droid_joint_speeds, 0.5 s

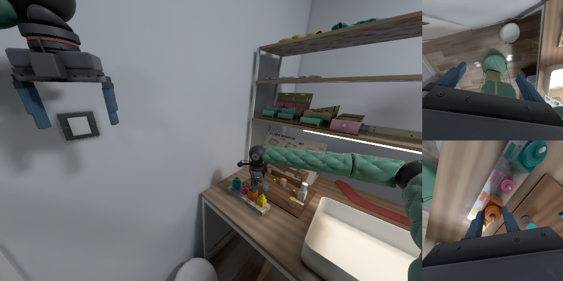R joints 90 69 -97 111 88 -83 -26, 703 -431 104, 0 0 -100, 93 -37 0, 40. L joints 130 48 -86 120 -49 104 -101, 498 152 563, 0 0 -100, 0 -100 0, 110. Torso joints 608. Base. Camera 151 -28 627, 90 -26 -35, -27 -96 0

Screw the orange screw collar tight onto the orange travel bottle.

[0.00, 0.00, 0.00, 0.00, 0.00, 0.00, -0.01, 0.76, 0.00, 0.00, 0.00, 0.00, 0.00, 0.00, 0.00, 0.00, 0.000, 0.000, 0.000, 0.000]
